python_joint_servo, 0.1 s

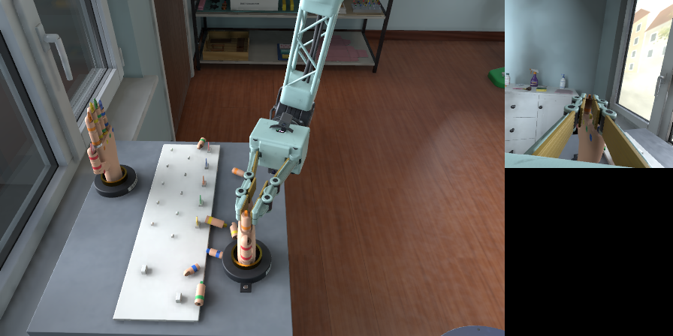R joints 34 79 93 -107 -93 7, 753 -104 978, 30 95 1, 95 -30 0, 16. Torso joints 329. Base. Camera 741 404 1544, 1 -74 -67, -100 -2 1
arm.servo_j([0.601, 1.382, 1.627, -1.863, -1.620, 0.126])
arm.gripper.move(0.016)
torso.move(0.329)
base.move(0.000, 0.000, 0.000)

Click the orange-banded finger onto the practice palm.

arm.servo_j([0.601, 1.385, 1.625, -1.861, -1.628, 0.128])
arm.gripper.move(0.026)
